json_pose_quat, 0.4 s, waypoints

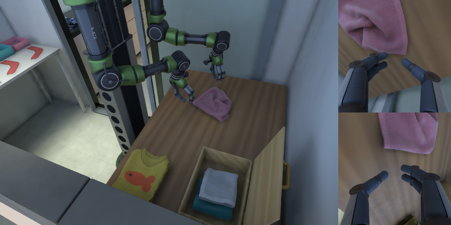R 285 58 78, 42 0 -91, 90 -8 42, 28, tips 0 -23 145, 12 22 146, -12 22 146. L 365 301 88, 19 -15 -97, -76 60 -24, 30, tips 0 24 145, 12 -23 146, -12 -23 146. Base. Camera 659 -713 813, -39 61 -69, 87 48 -7
{"right": {"position": [0.285, 0.058, 0.078], "rotation": [0.146, 0.718, 0.661, 0.159], "gripper": 0.028, "thumb": [0.000, -0.023, 0.145], "index": [0.012, 0.022, 0.146], "middle": [-0.012, 0.022, 0.146]}, "left": {"position": [0.365, 0.301, 0.088], "rotation": [0.053, -0.435, 0.892, -0.109], "gripper": 0.030, "thumb": [0.000, 0.024, 0.145], "index": [0.012, -0.023, 0.146], "middle": [-0.012, -0.023, 0.146]}, "base": [0.000, 0.000, 0.000]}

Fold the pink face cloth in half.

{"right": {"position": [0.285, 0.059, 0.079], "rotation": [0.146, 0.718, 0.661, 0.160]}, "left": {"position": [0.364, 0.297, 0.071], "rotation": [0.036, -0.441, 0.894, -0.076], "gripper": 0.025, "thumb": [0.000, 0.021, 0.144], "index": [0.012, -0.020, 0.146], "middle": [-0.012, -0.021, 0.146]}}
